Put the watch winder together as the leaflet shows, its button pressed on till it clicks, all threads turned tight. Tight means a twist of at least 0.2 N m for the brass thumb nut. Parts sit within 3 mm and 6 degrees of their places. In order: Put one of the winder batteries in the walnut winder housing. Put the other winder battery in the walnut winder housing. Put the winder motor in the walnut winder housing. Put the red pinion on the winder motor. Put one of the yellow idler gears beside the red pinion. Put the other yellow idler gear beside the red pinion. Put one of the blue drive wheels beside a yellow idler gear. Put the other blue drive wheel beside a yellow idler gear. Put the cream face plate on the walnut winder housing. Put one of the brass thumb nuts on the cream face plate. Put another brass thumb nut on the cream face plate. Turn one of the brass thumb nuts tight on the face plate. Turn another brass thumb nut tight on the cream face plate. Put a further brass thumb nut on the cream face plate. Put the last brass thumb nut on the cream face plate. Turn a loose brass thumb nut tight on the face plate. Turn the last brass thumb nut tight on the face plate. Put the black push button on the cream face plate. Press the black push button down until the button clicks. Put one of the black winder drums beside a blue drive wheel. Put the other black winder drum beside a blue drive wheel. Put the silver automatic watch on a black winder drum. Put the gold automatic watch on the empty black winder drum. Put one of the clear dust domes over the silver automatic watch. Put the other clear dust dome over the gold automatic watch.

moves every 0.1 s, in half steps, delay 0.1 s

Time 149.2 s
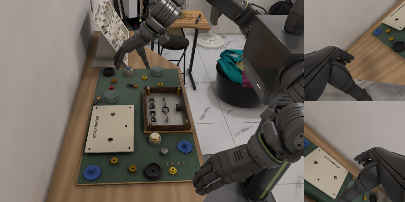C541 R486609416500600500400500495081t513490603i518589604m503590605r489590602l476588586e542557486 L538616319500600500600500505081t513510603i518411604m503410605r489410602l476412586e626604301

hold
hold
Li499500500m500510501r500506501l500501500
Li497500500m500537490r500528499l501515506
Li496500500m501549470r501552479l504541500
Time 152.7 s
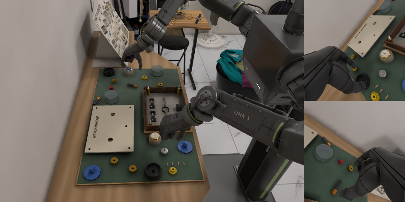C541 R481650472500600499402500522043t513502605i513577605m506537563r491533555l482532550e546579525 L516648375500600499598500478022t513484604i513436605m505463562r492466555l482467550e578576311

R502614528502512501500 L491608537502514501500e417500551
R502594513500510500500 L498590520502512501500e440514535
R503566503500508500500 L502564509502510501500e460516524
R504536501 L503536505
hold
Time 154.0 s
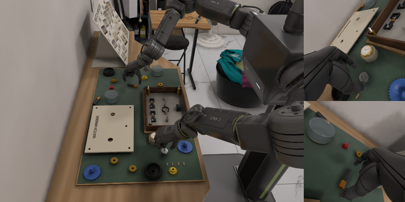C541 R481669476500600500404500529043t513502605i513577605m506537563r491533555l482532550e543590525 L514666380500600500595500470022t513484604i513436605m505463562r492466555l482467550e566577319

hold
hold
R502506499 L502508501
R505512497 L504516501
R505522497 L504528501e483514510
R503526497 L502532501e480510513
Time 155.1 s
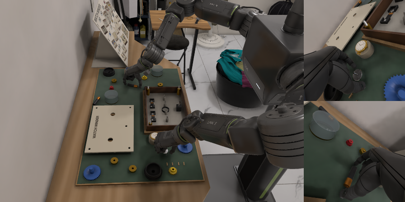C541 R481674475500600500404500529043t513502605i513577605m506537563r491533555l482532550e542594524 L514673380500600500595500470022t513484604i513436605m505463562r492466555l482467550e563581320

hold
Rt500501500i500498500 Lt500497500i500503500
Rt500504500i500496500 Lt500495500i500505500
Ri500496500 Li500505500
Ri500496500 Lt500496500i500505500
Rt500503500i500496500 Lt500496500i500505500
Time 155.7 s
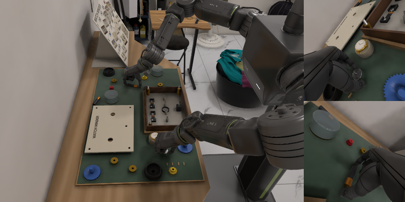C541 R481674475500600500404500529038t513505605i513573605m506537563r491533555l482532550e542594524 L514673380500600500595500470016t513480604i513441605m505463562r492466555l482467550e563581320

Rt500503500i500495500 Li500505500
Rt500503500i500495500 Lt500496500
Rt500503500i500495500 Lt500497499i500504499l500500499
Rt500499500i500499500 Lt500493498i501508498m500500497r500500498l500500498
Rt500504500i500495500m500500499r500500499 Ll501500498
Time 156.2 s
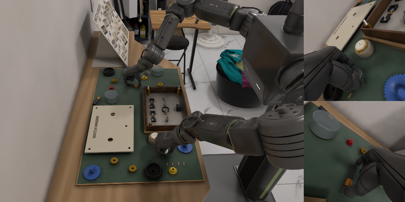C541 R481674475500600500404500529033t513507605i513568606m506537563r491533555l482532550e542594524 L514673380500600500595500470012t513478604i513445606m505463562r492466555l482467549e563581320

Rt500507499i500493499m500500497r500500497l501500498 Lt500491498i501508498r500500497l501500498
Lm500500497l501500498
Rt500509499i501492499m500500497l501500498 Lr500500498
Rm500500497r500500498l500500498 Li501508498m500500497r500500498l500500498
Rr500500498
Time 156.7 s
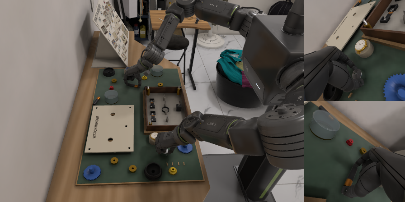C541 R481674475500600500404500529031t513508604i513566605m506537559r491533552l482533547e542594524 L514673380500600500595500470011t512478604i513445606m505463557r492466552l482467547e563581320

Rm500500497r500500498l500500498 Lm500500498r500500498l500500498
hold
R502496501m500500497r500501498l501501499
R502494501
R502492501500480500500
R502494501500444500500r500501499l500501499 Lt501492499m500499499r500499499l500499499
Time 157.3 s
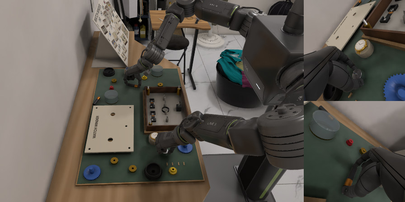C541 R481674475500600500404500528031t513508604i513567605m506537554r492534550l483534545e543594525 L514673380500600500595500470011t512478604i513445606m505463555r492467550l482467545e563581320

R502496501500410500500e534504547
R503498503500390500500e541512553
R503498503498386499500e532514540
R501498502498392501500 Lr500499499l500499500
R498496499497400503500e513514514
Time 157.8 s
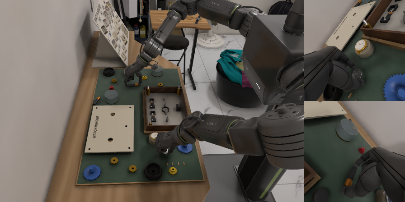C541 R482674476503600501407503464031t513508604i513567605m506537554r492535549l482534544e549595533 L515673380500600500595500470012t513478605i513445606m506462554r492466549l482466544e562580320

R496494499496404505500e507548510 Le497500503
R498496499497404503500
R502496499497418503500
R506496495495446503500
R508498494
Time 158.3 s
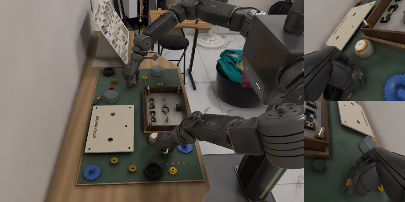C541 R481674476500600501448501415031t513508604i513567605m506537554r492535549l482534544e550604534 L514673380500600500595500470012t513478605i513445606m506462554r492465548l482465544e562580320

R506502495
R505504497
hold
hold
hold
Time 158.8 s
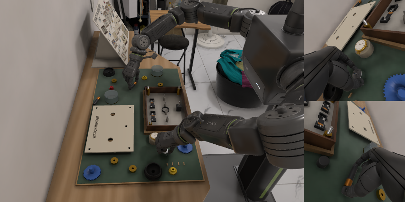C541 R482674475500600500454500411031t513508604i513567605m506537554r492535549l482534544e550606534 L514673380500600500595500470012t513478605i513445606m506462554r492465548l482465544e562580320

Rt501506500i500494499r500501499
R502494501t500502500i500498500r500500499
R502486501t500499500i500501500r500499500
R502476501t500499500i500501500r500500501
R502470499t500498500i500502500
R502468499500506500500t500498500i500502500
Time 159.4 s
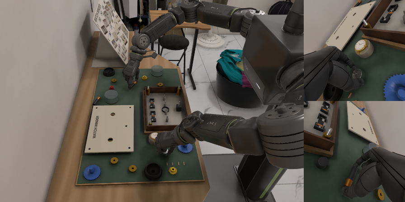C541 R482672475500600500454500411033t513507604i513568605m506537554r492535549l482534544e550604534 L514673380500600500595500470012t513478605i513445606m506462554r492465548l482465544e562580320

R502478501502536499500t500496500i500506500m500500501r500500501l500500501
R501488502502570499500t500498500i500505500m500500504r500500502
R504496499500592500500m500500505r500500503l501498503e507470510
R505496497498600501500m500500505r500500503
R503496497498604501500m500500504l500498503 Lt502492498
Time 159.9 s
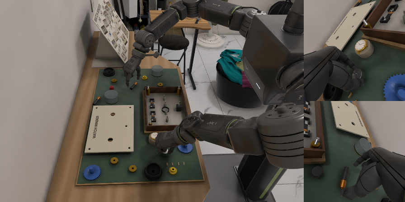C541 R482669475501600501424502435039t513504604i513574605m506537558r492535552l483533546e552599536 L514673380500600500595500470012t513477605i513445606m506462554r492465548l482465544e562580320

R499496498499606504500r500500502
R496496499499608504500t500501500
R496496499499610504500m499500501l500500501e467514463
R500496500499610502500r500500501e453502445
R501496498501606502500m500500501l500501501e448488435
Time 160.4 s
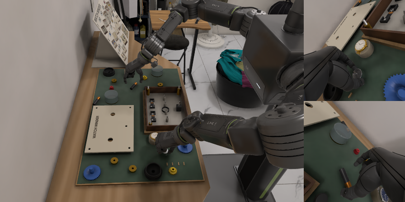C541 R482669475501600499400501505038t513504604i513574605m505537562r492535554l482532549e548601531 L514673380500600500595500470012t514477605i513445606m506462554r492465548l482465544e562580320

R502496501501578502500r500499501e458476442
R503498505502544501500
R502498507502518501500l500500501
hold
hold
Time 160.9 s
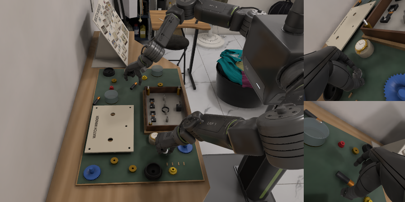C541 R482668475500600499411500546038t513505604i513574605m505537563r492534555l482533550e543598525 L514673380500600500595500470012t514477605i513445606m506462554r492465548l482465544e562580320

hold
Lt499492498
hold
R502502499t500505500i500495500
R505508497500498500500t500511500i500489500
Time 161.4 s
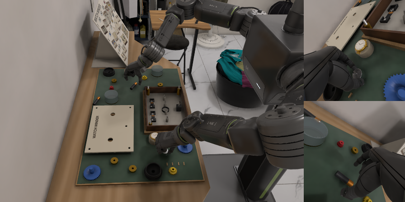C541 R482669476500600500411500546037t513505604i513573605m505537563r492534555l482532550e543598525 L514673380500600500595500470012t513477605i513445606m506462554r492465548l482465544e562580320

R507516496500496500500t500512500i500488500
R507526498t500511500i500490500e496508493
R504528499t500502500i500497500m500500499l501500499
R502522499t500498500i500499500m499500500l501500500
R500514500t500502500i500498500
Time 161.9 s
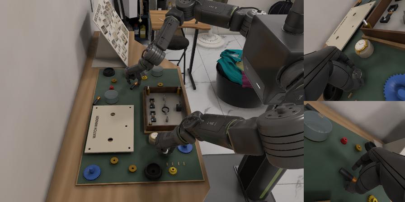C541 R483673475500600500411500545020t513516604i513561605m505537562r492534555l482533550e542599524 L514673380500600500595500470012t513477605i513445606m506462554r492465548l482465544e562580320

R502508501t500503500i500496500
Rt500501500i500498500
Rt500501500i500498500m501500500
Rt500506499i500494499m501500499r500500499l500500499
Rt500501500i500499500m501500500r499500500l500501500
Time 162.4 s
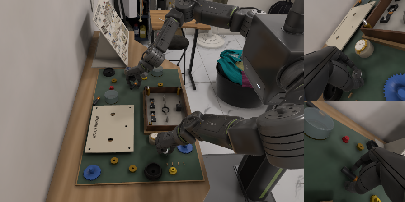C541 R483674475500600500411500545015t513519604i513557605m505536562r492534555l483532550e542600524 L514673380500600500595500470012t513477605i513445606m506462554r492465548l482465544e562580320

Rt500501500i500498500
Rt500503500i500496500m500500501r500500501
hold
Rt500504500i500495500
Rt500503500i501496500l500499500
Rt500503500i501496500
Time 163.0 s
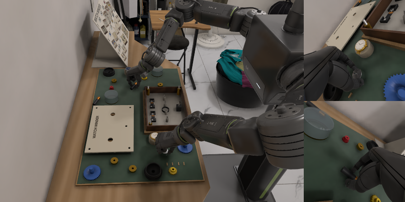C541 R483674475500600500411500545007t513524604i513551605m506536563r492534556l482533550e542600524 L514673380500600500595500470012t513477605i513445606m506462554r492465548l482465544e562580320

Rt500503500i501495500
Rt500501500i500499500
Rt500505499i500495498m500500498r500500498l500501499
Rt501507498i501493497m500500497l501500498
Rt500508498i501492497r500500497l501500498
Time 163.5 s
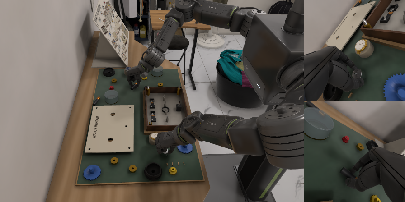C541 R483674475500600500411500545005t513525604i513548605m506537562r492534555l482533550e542600524 L514673380500600500595500470012t513477605i513445606m506462554r492465548l482465544e562580320

Ri501493498m500500497l501500498
Rm500500497r500500498l500500498
Rr500500498l500500498
Rm500500497r500500498l500500498
hold
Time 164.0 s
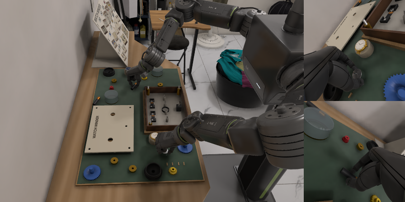C541 R483674475500600500411500545004t512526604i513548605m506537556r492533551l482533546e542600524 L514673380500600500595500470012t513477605i513445606m506462554r492465548l482465544e562580320

Rt501508498m500500498r500501498l500501498
R502490501
R502474501
R503452497501494502500 Lt502492498
R509426490502486507500m500501499r499501499l500501499
R522414473502478509500e513454514
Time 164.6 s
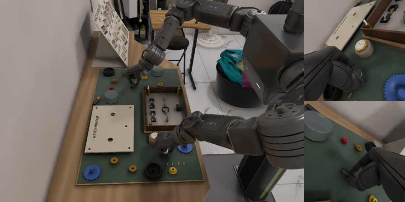C541 R483670475499600500410499543004t513526604i513548605m506537555r492534549l482534544e543597525 L514673380500600500595500470012t513477605i513445606m506462554r492465548l482465544e562580320

R540414449502472513500e506438500
R557432427502468513500e497440482
R567456411504466514500e487444467
R572482402504468514500e476464454
R575504399502468513500e469484443
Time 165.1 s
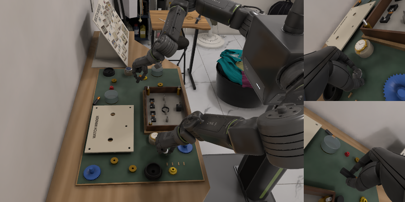C541 R492655462489599501403489523004t513526604i513548605m506538554r491535548l482535543e542586522 L515673380500600500595500470012t514477605i513445606m506462554r492465548l482465544e562580320

R571528406502468513500e465490434
R560552424503468511500e466506430
R543566446501474511500e471524448
R525566470500480506500e480536467
R513552489e489534482 Lt500492498
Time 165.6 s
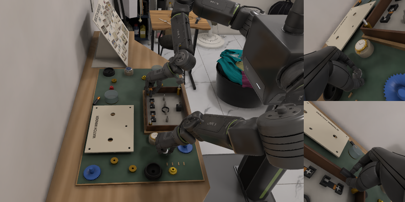C541 R503664445480598501402480502004t513526604i513548605m506538554r491535548l482535543e536588510 L514673380500600500595500470012t514477605i513445606m506462554r492465548l482465544e562580320

R507530498499494502500
R504512501
hold
hold
hold
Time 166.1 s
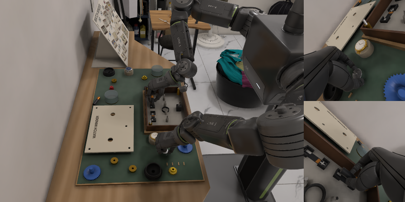C541 R504669444479598499402479498004t513526604i513548605m506538554r491535548l482535543e535591509 L514673380500600500595500470012t513477605i513445606m506462554r492465548l482465544e562580320

hold
hold
R501498502
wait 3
R502500501
hold
R502504501500498500500
R502506501 Lt499492498
R502508501
R502508501
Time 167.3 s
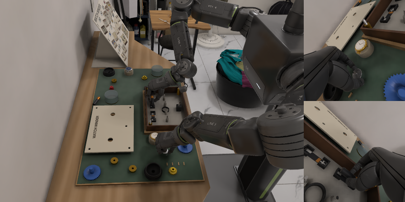C541 R504670444479598499402479498004t513526604i513548605m506538554r491535548l482535543e535591509 L514673380500600500595500470012t513477604i513445606m506462554r492465548l482465544e562580320

R502510501
R502510501
R502508501
hold
hold
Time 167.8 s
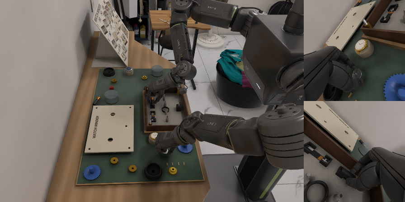C541 R504672444479598499402479498004t513526604i513548605m506538554r491535548l482535543e535593509 L514673380500600500595500470012t512477604i513445606m506462554r492465548l482465544e562580320

hold
Rt502506498i501494498
R501498502t500502499i500498499
R501496502t500499500i500501500
R501494502i500501500
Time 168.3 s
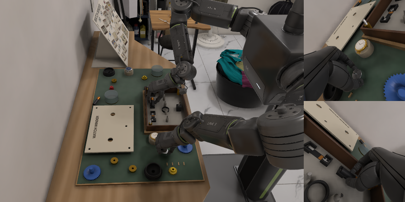C541 R504672444479598499402479498005t513525604i513549605m506538554r491535548l482535543e535593509 L514673380500600500595500470012t512477604i513445606m506462554r492465548l482465544e562580320

R504484501t500498500i500502500
R508474502501500498500 Lt502492498
R518476503i500503500m500500501r500500501l500500501
R526486503t500501500i500503500m500501503r500498502l500500502e502488501
R522494502501500498500m500499505r501498503l500500503
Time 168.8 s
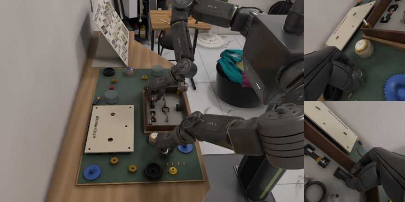C541 R506669444480598500402480498009t513523604i513552605m506538555r491535549l482535544e535590510 L514673380500600500595500470012t513477604i513445606m506462554r492465548l482465544e562580320

Rm499499505r501498503l501498504
Rm499500502r500501504
Rm500500502r500501503l500500502
Ri499500500m500500502r500501503l500500501
Rl500500501
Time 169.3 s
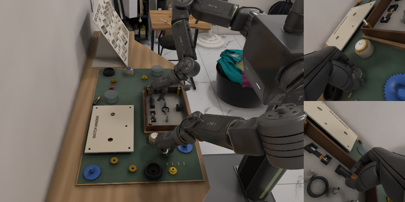C541 R508668445481598500402481498008t513525604i513553605m505537560r492534554l482533548e535590510 L514673380500600500595500470012t513477604i513445605m506462554r492465548l482465544e562580320

R504500501
R504502499m500500501l500500501
R504504499
R502506499
R502508501
R502512501
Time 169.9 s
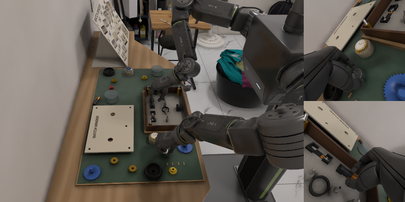C541 R508669444481598500402481498008t513525604i513554605m505537562r492534555l482533550e535591509 L514673380500600500595500470012t513477604i513445606m506462554r492465548l482465544e562580320

R501512502
R501514502
R503516503
R504518501
R504520501
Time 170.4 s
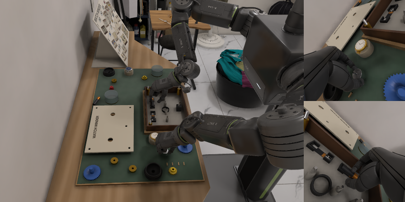C541 R508671444480598500402480497010t513525604i512556606m505537562r492534555l482533550e535592509 L515673380500600500595500470012t513477604i513445606m506462554r492465548l482465544e562580320

R503522503i501496499
R503522503i501495499
R502498501500500500500i501493499
R502494501501500498500i501490499
Ri502488499
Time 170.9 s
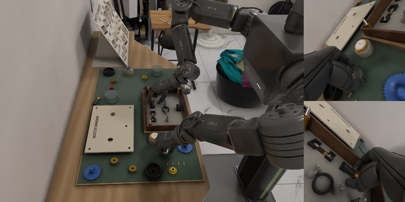C541 R508672444479598500402479497011t513525604i512559606m505537562r492534555l482533550e535593509 L514673380500600500595500470012t513478604i513445605m506462554r492465548l482465544e562580320

Ri502489498
Ri502489498
Ri501489497
Ri501489497
R506498502t500497500i501492497
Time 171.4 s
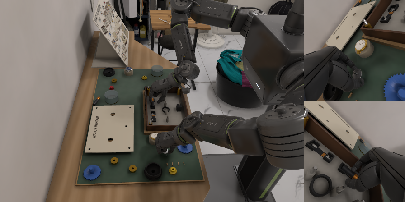C541 R507672444480598500402480498009t513525604i513556606m505537562r492534555l482533550e535593509 L514673380500600500595500470012t513478604i513445605m506462554r492465548l482465544e562580320

R508482502499500498500t500495500i501495498
R503464503i501497498
R489436503499504496500i500500499e511454512 Lt500492498i501507498
R466418503499510496500i499506501e513440512
R434420504498514491500i499507502e512446501
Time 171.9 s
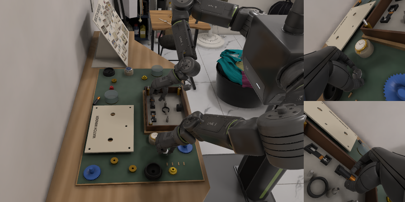C541 R507665444482598500402482499012t513520604i513552603m505537562r492534555l482533550e536587511 L515673380500600500595500470012t513478604i513445605m506462554r492465548l482465544e562580320

R405436504498516491500e507460496
R384458504498516491500e498480485
R374476505498514491500e491496474
R369488506498514491500e484508462
R367494505498516491500e479518450
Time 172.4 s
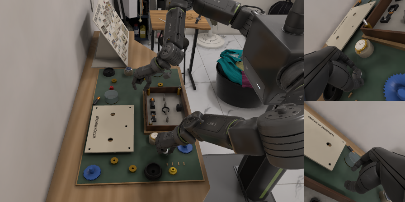C541 R486655445489599501401489510015t513520604i513558605m505537562r492534555l482533550e536582508 L514673380500600500595500470012t513477604i513445605m506462554r492465548l482465544e562580320

R367498507498516491500e475528441
R369504508498516493500e474538432
R369512506498516493500e475550420
R373524507498516493500e476564404
R390546506500514494500
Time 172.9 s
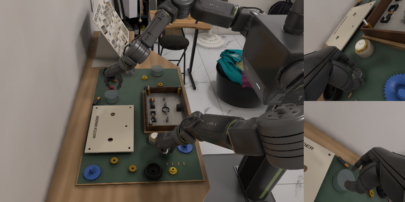C541 R458655446497600500402497521015t513520604i513558605m505537562r492534555l482533550e531590493 L514673380500600500595500470012t513477604i513445605m506462554r492465548l482465544e562580320

R413564504499514496500
R449572504501510496500
R479566502501508498500
R497544503
hold
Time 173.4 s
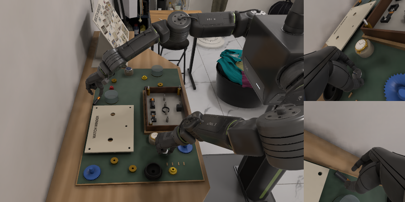C541 R443667447502600500404502529015t513520604i513558605m505537562r492534555l482533550e530605477 L514673379500600500595500470012t513477604i513445605m506462554r492465548l482465544e562580320

R503508503
hold
hold
hold
hold
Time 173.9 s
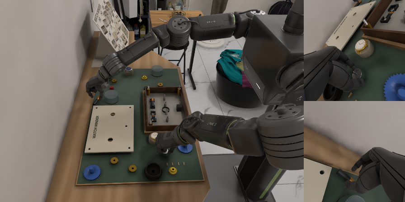C541 R443669447501600500404501529015t513520604i513558605m505537562r492534555l482533550e530606477 L514673380500600500595500470012t513477604i513445605m506462554r492465548l482465544e562580320

hold
R505498504
hold
hold
R506498502
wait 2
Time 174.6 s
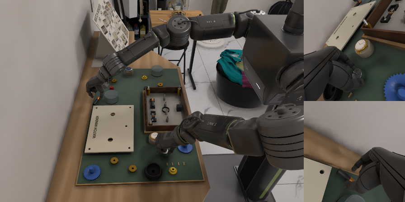C541 R443669447501600500404501529015t513520604i513558605m505537562r492534555l482533550e530605477 L514673380500600500595500470012t513477604i513445605m506462554r492465548l482465544e562580320

hold
R501504502
R501510502500502500500
R502518501
R502522501
R504520501
